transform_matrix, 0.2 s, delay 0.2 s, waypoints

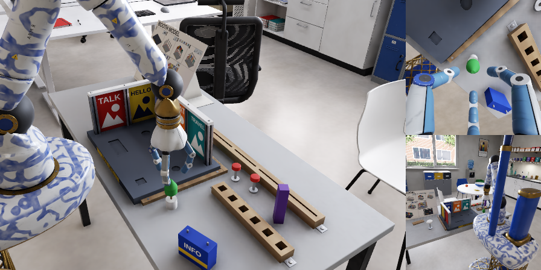R 389 -134 130, 0 0 -100, 34 -94 0, 59, tips 0 -38 146, 32 19 146, -32 19 146. Base. Camera 42 -822 735, 46 71 -54, 85 -53 2
matrix: 0.940 0.342 0.002 0.389 0.342 -0.940 0.000 -0.134 0.002 0.000 -1.000 0.130; gripper: 0.059; thumb: 0.000 -0.038 0.146; index: 0.032 0.019 0.146; middle: -0.032 0.019 0.146
base: 0.000 0.000 0.000

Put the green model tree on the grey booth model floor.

matrix: 0.940 0.342 0.002 0.391 0.342 -0.940 0.000 -0.131 0.002 0.001 -1.000 0.081; gripper: 0.042; thumb: 0.000 -0.029 0.146; index: 0.024 0.015 0.146; middle: -0.024 0.015 0.146
